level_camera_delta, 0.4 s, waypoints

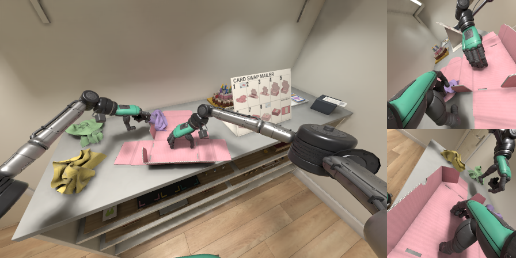R -49 472 414, 0 100 2, -100 0 1, 78, tips 15 0 124, 22 93 125, 4 94 125, -12 94 122, -27 95 107. L -246 404 481, 17 98 12, -84 21 -51, 30, tips 16 -16 107, 16 -78 107, 6 -44 74, -10 -40 66, -21 -39 59. Base. Head -6 33. Camera 489, 1 66 75, 100 -1 0

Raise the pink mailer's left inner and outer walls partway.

R501515498498500495504t500500500i500500500m499510502r500500500l500500500 L444538429499490500499t500500500i500500500m500500500r500500500l499500501 B500500500 E501500
